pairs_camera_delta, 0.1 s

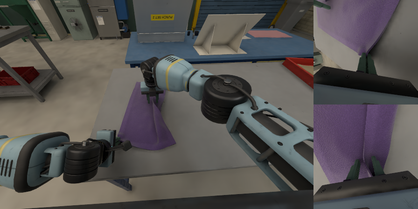R -22 -21 636, 1 66 75, 100 -6 4, 35. L -169 153 477, 4 8 100, -4 100 -8, 3. Base. Head -3 48. Camera 479, 0 -67 -74

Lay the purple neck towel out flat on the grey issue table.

R: position x=+2 y=+0 z=+0 grip=-3 | L: position x=+0 y=+0 z=+0 rotation rx=-0.1 ry=+0.0 rz=+0.0 grip=+1 | base forward=+0 left=+0 turn_left=+0.0
